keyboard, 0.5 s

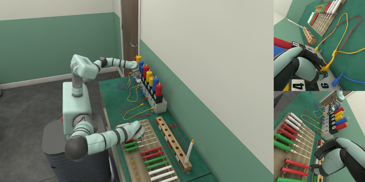R 29 838 656, 19 98 -3, 11 0 99, 21, tips 13 22 104, 20 56 105, 6 56 105. L 29 942 1317, 19 98 6, -32 0 95, 7, tips 13 -29 104, 21 -48 106, 5 -49 105. Base. Camera 1076, 0 60 80, 100 0 0

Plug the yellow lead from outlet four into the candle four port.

L> d4 w1 x7 thumb -1 11 4 index 1 -5 2 middle 0 -5 2
